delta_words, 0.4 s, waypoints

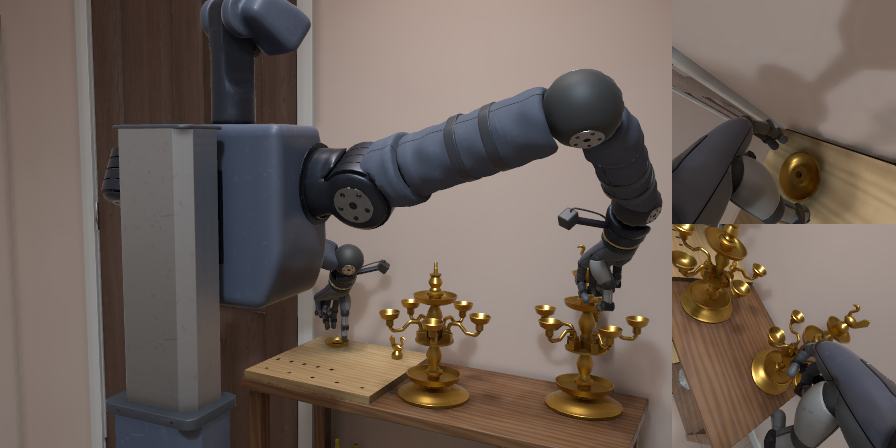R 449 286 1181, 0 100 0, -5 0 100, 27, tips 16 18 107, 17 76 108, 6 43 74, -10 40 66, -22 39 60. L 5 466 1712, 0 100 0, 37 0 -93, 79, tips 15 0 125, 24 -94 125, 6 -94 125, -10 -40 66, -21 -39 59. Base. Camera 529, 0 12 99, 100 0 0

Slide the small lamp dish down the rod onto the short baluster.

R right 0t500500500i500500500m500500500r500500499l500500500 L down 29 tipaway 0 open 1t500499500i500500500m500501500r500500500l500500500 B500500500
